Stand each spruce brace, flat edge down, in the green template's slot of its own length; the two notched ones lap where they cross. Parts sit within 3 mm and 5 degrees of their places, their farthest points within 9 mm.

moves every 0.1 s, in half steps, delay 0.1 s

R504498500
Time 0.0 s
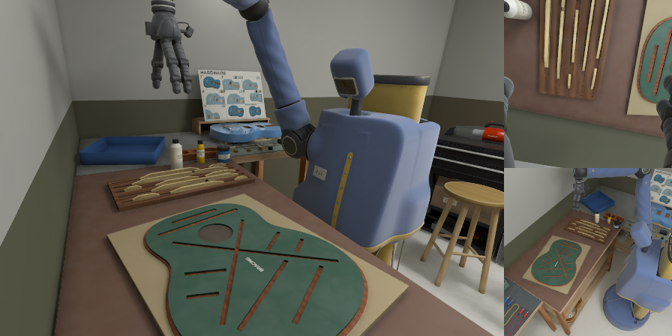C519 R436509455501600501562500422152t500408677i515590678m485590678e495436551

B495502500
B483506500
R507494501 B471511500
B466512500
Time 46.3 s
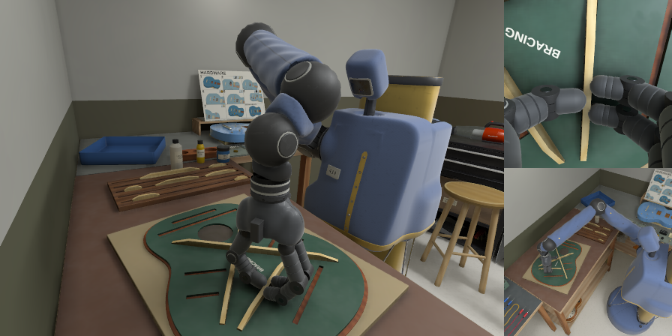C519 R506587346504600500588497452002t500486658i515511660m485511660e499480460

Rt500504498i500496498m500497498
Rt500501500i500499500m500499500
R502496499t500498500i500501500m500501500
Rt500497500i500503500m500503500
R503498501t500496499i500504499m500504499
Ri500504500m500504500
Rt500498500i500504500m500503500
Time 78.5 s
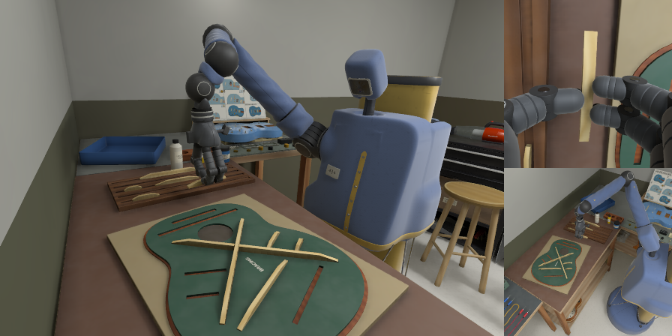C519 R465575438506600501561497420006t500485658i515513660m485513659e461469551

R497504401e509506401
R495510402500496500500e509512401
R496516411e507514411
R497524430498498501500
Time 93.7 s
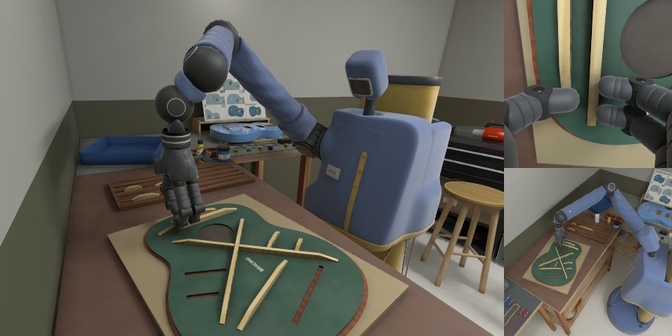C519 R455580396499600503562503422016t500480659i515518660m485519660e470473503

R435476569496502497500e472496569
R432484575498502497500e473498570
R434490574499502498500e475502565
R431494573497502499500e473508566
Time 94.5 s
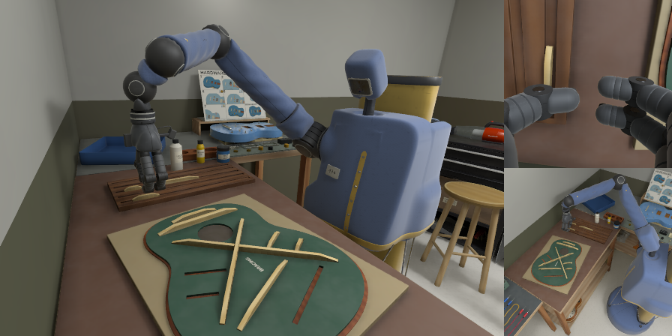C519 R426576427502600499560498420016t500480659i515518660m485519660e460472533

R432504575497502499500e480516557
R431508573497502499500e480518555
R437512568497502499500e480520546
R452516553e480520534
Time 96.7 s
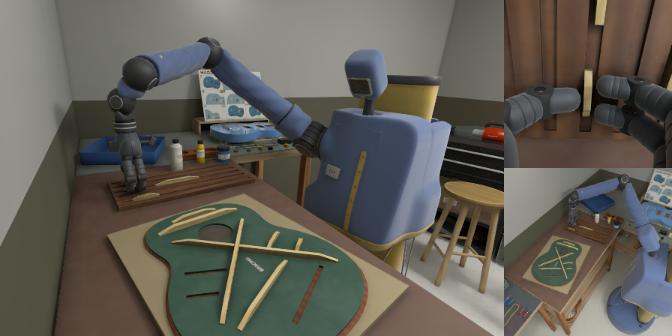C519 R406588449504600496558494419013t500481659i515517661m485517661e451481553

Rt500505500i500494500m500494500
Rt500504500i500494500m500494500
Rt500500499i500498499m500498499
Rt500504497i500496497m500496497
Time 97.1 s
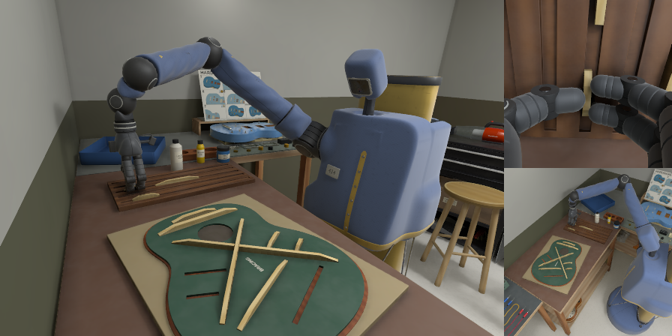C519 R406587449504600496558494419003t500486660i515511661m485511661e451481553

Rt500507494i500494495m500494495
Rt500508495
Rt500509495i500493496m500493496
Ri500493497m500493497
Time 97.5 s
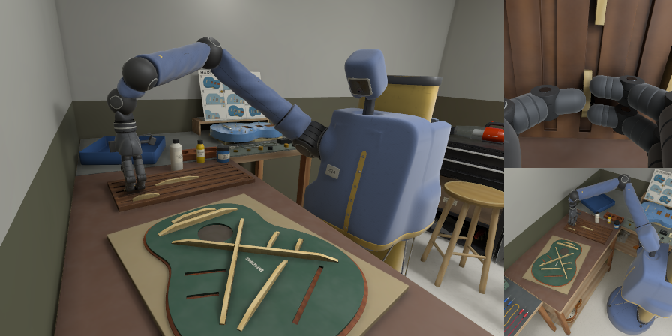C519 R406588449504600496558494418002t500486658i515510660m485510659e451481553

hold
Rt500508496
hold
R502492499
R502484499
R508472493
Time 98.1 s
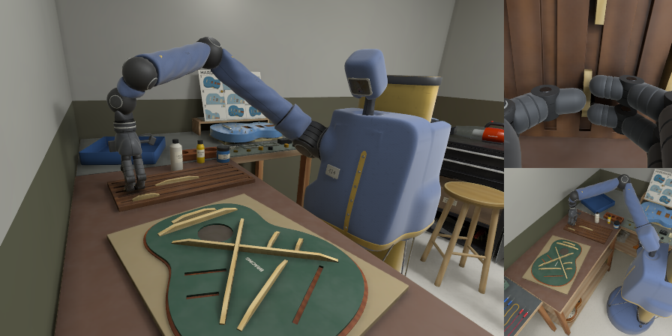C519 R406587449504600496558494419001t500486658i515510660m485510660e451481553

R514458485500502500500
R529452465500504500500e519478469
R545456440500506500500
R558466419502508499500
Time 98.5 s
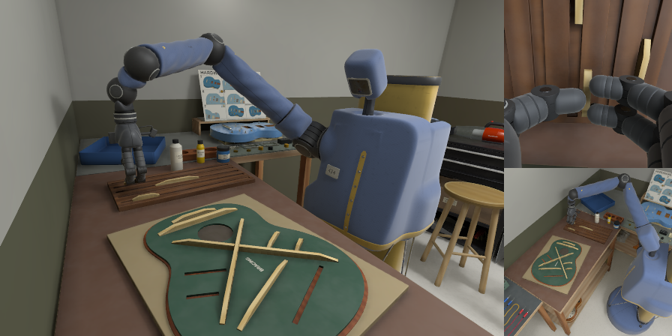C519 R409579444504600496556494417001t500486658i515510660m485510660e454477550

R561478413502510499500
R562488415502510499500e512498427
R563492416502510499500e514500428
R565496415502510499500e512504424
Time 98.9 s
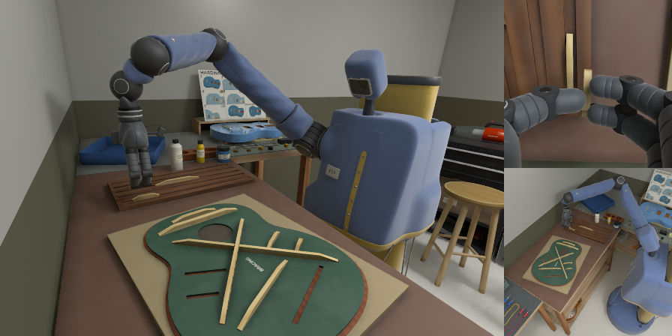C519 R421575426504600497550495414001t500486658i515510660m485510660e457475536

R562498415502510499500e511508425
R562496415499508498500e513508426
R564498414499508498500
R564498414500510500500
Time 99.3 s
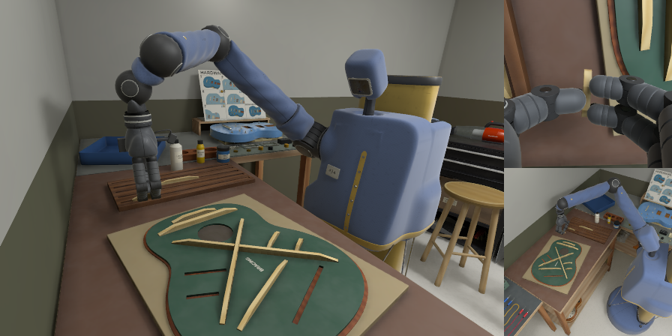C519 R434575408505600498544496410001t500486658i515510660m485510660e461475520

R564496414502510499500
R562496415502510499500e527512418
R562498415499510498500e530512419
R562498415499508498500
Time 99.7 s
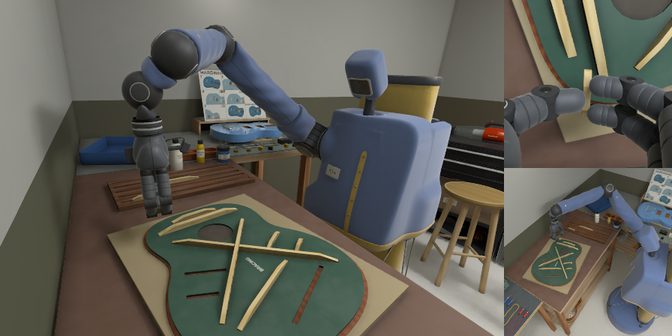C519 R448575387506600499536497407001t500486658i515510660m485510660e468477498

R562498415499508498500
R564498414500510500500e544518415
R564496414500510500500e563504416
R564498414502510499500e568508413
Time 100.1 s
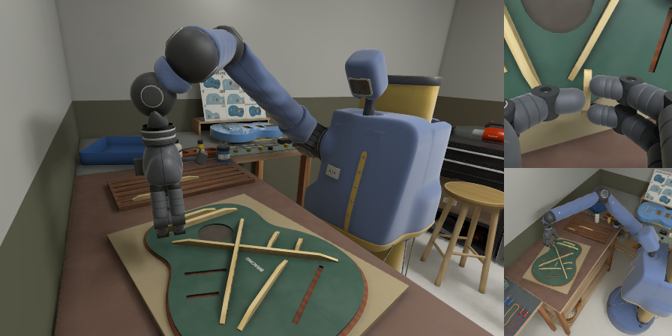C519 R459576371506600499531497405001t500486658i515510660m485510660e474479485

R562498415500508500500e559520414
R560506416499508498500e553532415
R560514416499510498500
R556520425500508500500
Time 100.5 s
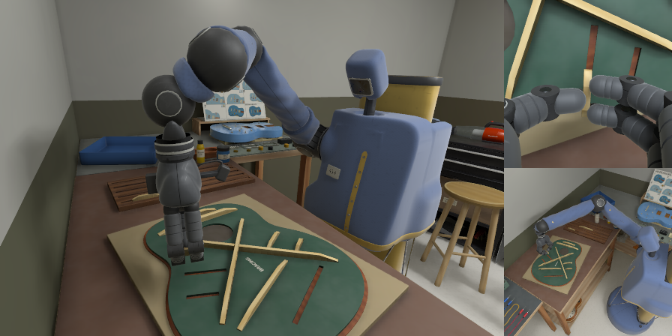C519 R471577353508600500525498403001t500486658i515510660m485510660e488482468

R547526441500506500500
R529526463500504500500
R512522484
R503514498
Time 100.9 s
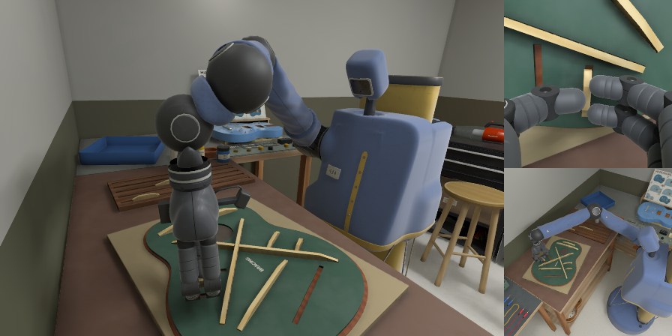C519 R479582342508600500521499402001t500486658i515510660m485510660e496489454

R504506503497500499500
hold
hold
hold
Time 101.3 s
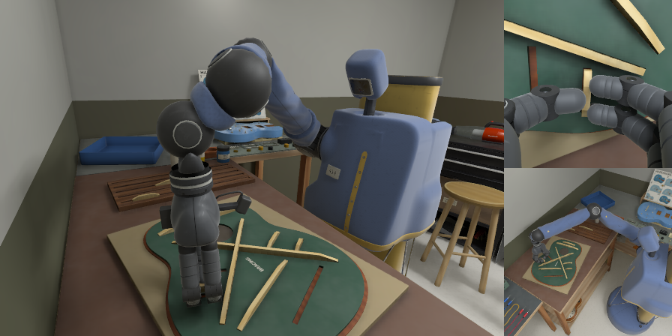C519 R479584342508600499521498402001t500486658i515510660m485510660e495490455

hold
R501498502
R499498503
hold
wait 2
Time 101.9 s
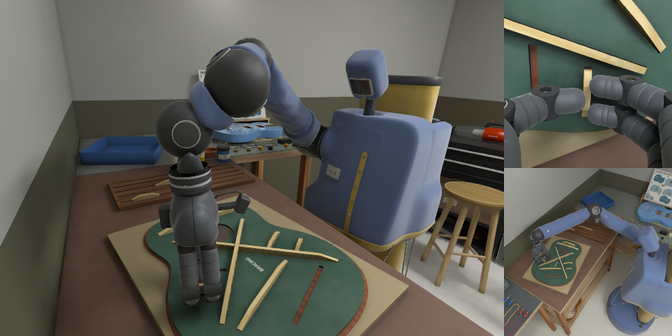C519 R479584342508600499521497402001t500486658i515510660m485510660e494490455

R503504501
R504508503
R503510501
R503506501501502502500
R503504501500502504500
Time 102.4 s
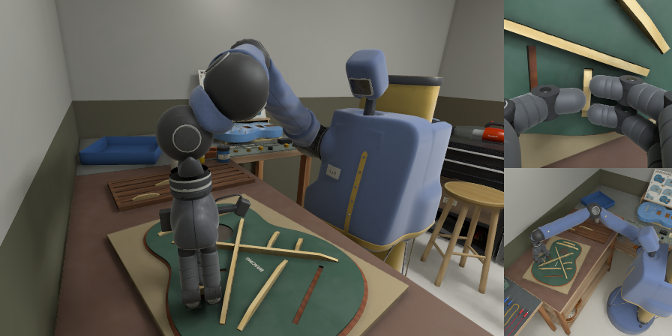C519 R479585342508600499521497402001t500486658i515510660m485510660e493491455

R503502501499500507500
R501502502498500508500
R500502500498500508500
hold
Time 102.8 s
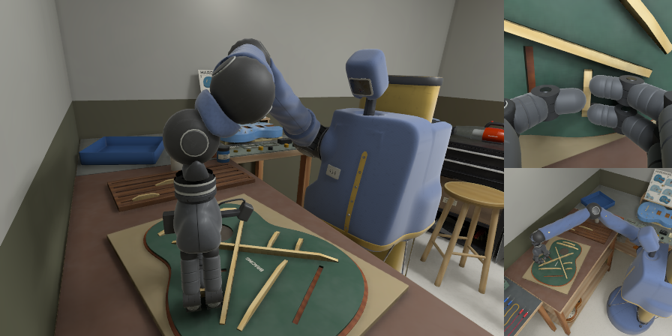C519 R479587342504600499520498402001t500486658i515510660m485510660e493490456

R503500501499500503500
R503500501499500503500
hold
hold
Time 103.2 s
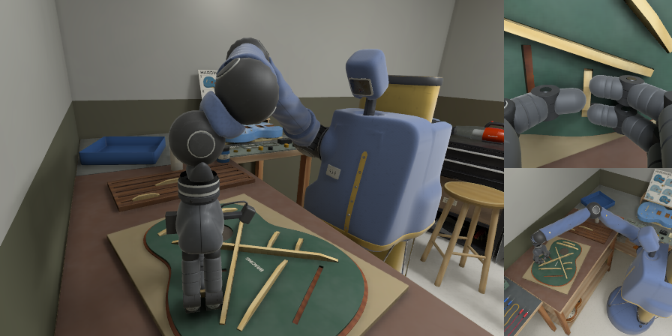C519 R479587342501600498520498402001t500486658i515510660m485510660e493490456

hold
Rt500504498i500496498m500497499
Rt500500499i500499500m500499500
R503496501t500498500i500501500m500501500
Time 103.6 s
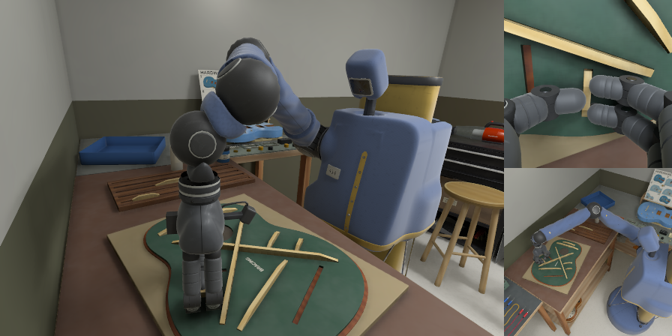C519 R479587342501600498520498402002t500486658i515510660m485511660e493490456

Rt500497500i500503500m500503500
Rt500497500i500504500m500504500
Rt500496500i500506500m500506500
Rt500498500
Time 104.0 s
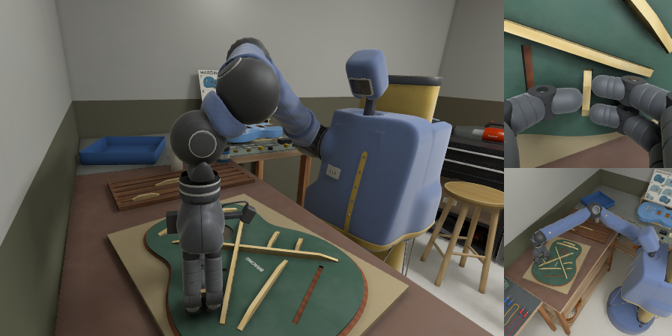C519 R479587342501600498520498402008t500483658i515513660m485513660e493490456

hold
hold
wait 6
R501496502
R501492502
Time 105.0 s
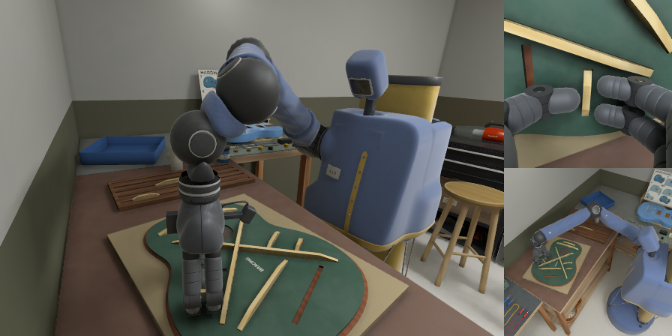C519 R479587342501600498520498402014t500481658i515518661m485518661e493490456

R503484501
R499472507
R491462521500498500500e503478514
R476460543500496500500e486470536
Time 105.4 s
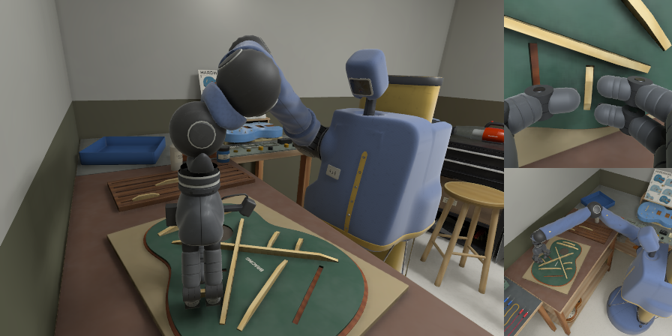C519 R478583343501600498520498402014t500481658i515518661m485518661e494488457

R459462566500492500500e463468560
R449472584499490498500e446468576
R443482590499490498500
R445490590500490500500
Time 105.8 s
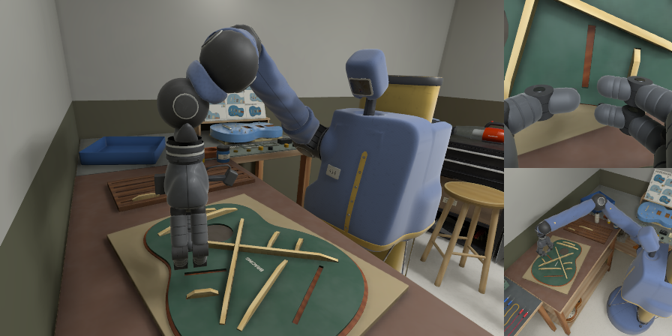C519 R469577357501600497526497403014t500481658i515518661m485518661e487480470

R446496588500492500500
R446496588500492500500
R447498589502490499500e458486576
R447498589502490499500e464486575
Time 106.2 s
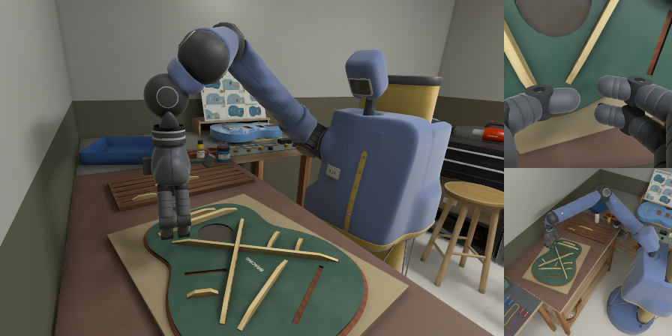C519 R458576376502600496532496405014t500481658i515518661m485518661e475477489

R446498588500490500500e464490575
R446496588500490500500e465494577
R446498588500490500500e469496575
R446496588500490500500e472496573
